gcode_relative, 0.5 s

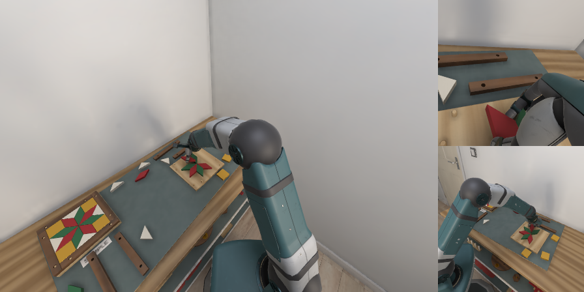R 533 378 66, -19 29 -94, 98 14 -16, 18, tips 16 23 124, 15 69 125, 6 43 68. Base. Camera 21 177 680, 71 4 -71, 6 -100 0

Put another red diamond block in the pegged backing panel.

G91 G1 X0.1 Y0.3 Z-5.9 A0.0 B-0.5 C-0.1 S3.1
